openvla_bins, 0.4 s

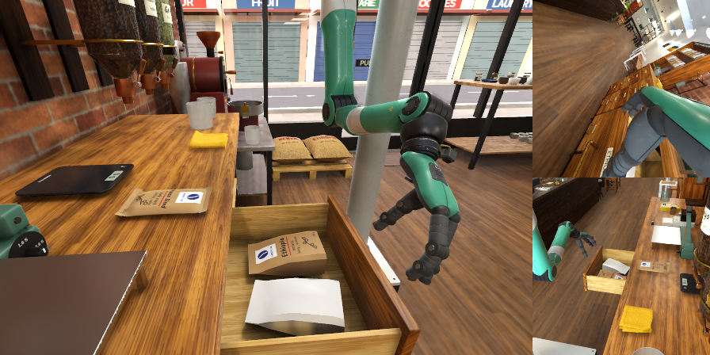R 248 126 467, -42 85 32, 5 37 -93, 119, tips 21 -14 152, 30 130 153, 6 130 154. Camera 1182, -1 -90 -44

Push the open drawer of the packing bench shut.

137 165 154 138 118 141 255 128 128 128 128 128 128 128 128 128
